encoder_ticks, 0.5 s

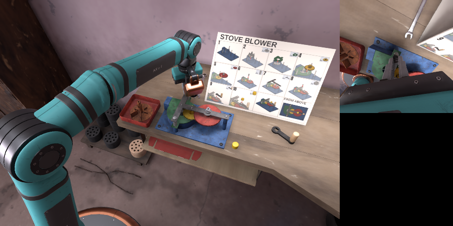R joints -2 12 92 0 76 128, 772 21 901, 0 0 -100, 80 -60 0, 12. Camera 235 -382 1583, 45 44 -77, 63 -78 -7
2029,2180,3094,2047,2913,3508,12

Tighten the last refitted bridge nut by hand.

2028,2181,3092,2045,2917,3949,27
